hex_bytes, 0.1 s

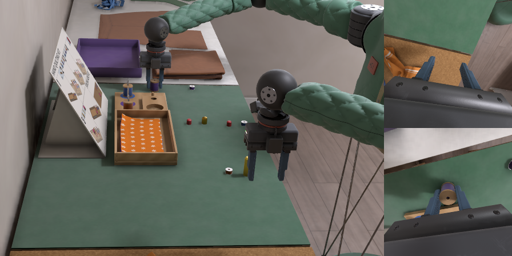R -86 867 2183, 0 100 0, 99 0 10, 33. L 211 709 1271, 0 100 0, 99 0 11, 59. Camera 891, 3 43 90, 100 -6 0

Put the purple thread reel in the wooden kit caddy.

8018007C0800800800FFF800800800800800800767
